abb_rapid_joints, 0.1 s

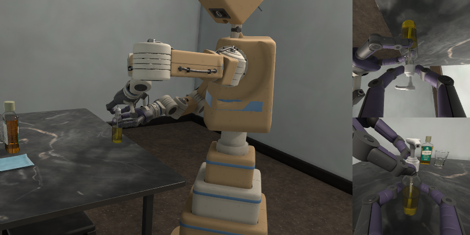R joints 36 6 -74 98 13 -32 119, 422 155 72, 61 77 -18, 79 -62 0, 29, tips 0 -23 145, 0 23 146. L joints 107 61 -109 135 -33 -21 18, 422 163 121, 53 -56 -64, 72 69 0, 17, tips 0 15 146, 0 -19 146. Torso joints 365. Camera -30 1351 460, 19 -95 -27, -98 -21 6
T_ROB_R: MoveAbsJ [35.8,5.7,-74.4,98.5,12.7,-31.6,118.9], vmax, fine, tool0;
T_ROB_R: g_MoveTo 29.5;
T_ROB_R: Set_thumb [0.0,-23.4,145.3];
T_ROB_R: Set_index [0.0,22.6,145.8];
T_ROB_L: MoveAbsJ [107.5,60.7,-109.4,135.4,-32.8,-21.4,17.6], vmax, fine, tool0;
T_ROB_L: g_MoveTo 17.2;
T_ROB_L: Set_thumb [0.0,14.6,145.8];
T_ROB_L: Set_index [0.0,-19.2,145.8];
Set_torso [364.6];

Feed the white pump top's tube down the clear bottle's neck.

T_ROB_R: MoveAbsJ [35.8,5.7,-74.5,98.2,12.7,-31.6,118.9], vmax, fine, tool0;
T_ROB_R: g_MoveTo 14.6;
T_ROB_R: Set_thumb [0.0,2.6,133.3];
T_ROB_R: Set_index [0.0,-15.1,127.5];
T_ROB_L: MoveAbsJ [106.5,60.8,-109.6,135.2,-32.0,-21.8,16.6], vmax, fine, tool0;
T_ROB_L: g_MoveTo 2.3;
T_ROB_L: Set_thumb [0.0,-1.0,139.0];
T_ROB_L: Set_index [0.0,3.7,136.3];
